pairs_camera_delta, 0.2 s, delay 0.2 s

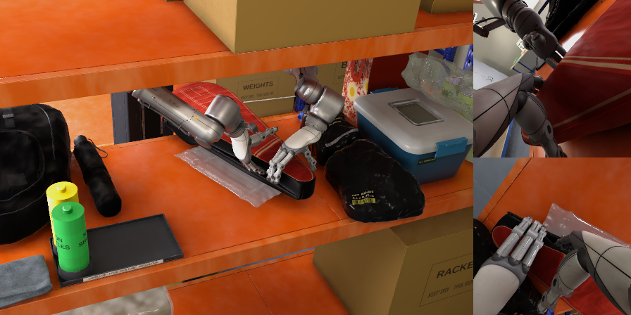R 96 -24 1745, 76 -3 65, -29 88 38, 104, tips 9 -10 133, 25 123 130, 7 119 137, -12 124 129. L 162 48 1738, -1 92 39, 83 -21 51, 104, tips 7 23 126, 25 -127 126, 7 -127 126, -11 -128 122. Base. Camera 1064, 5 -83 -55

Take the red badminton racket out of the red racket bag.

R: position x=-20 y=-9 z=-22 rotation rx=+1.8 ry=+1.1 rz=-2.0 thumb thumb_x=+0 thumb_y=+0 thumb_z=+0 index index_x=+0 index_y=-1 index_z=+1 middle middle_x=-3 middle_y=+11 middle_z=-8 ring ring_x=+0 ring_y=-1 ring_z=+0 | L: position x=+0 y=+0 z=+0 rotation rx=-0.1 ry=+0.0 rz=+0.1 thumb thumb_x=-1 thumb_y=+2 thumb_z=-1 index index_x=-1 index_y=+0 index_z=+0 middle middle_x=+0 middle_y=-1 middle_z=+0 ring ring_x=+0 ring_y=+0 ring_z=+0 | base forward=+0 left=+0 turn_left=+0.0
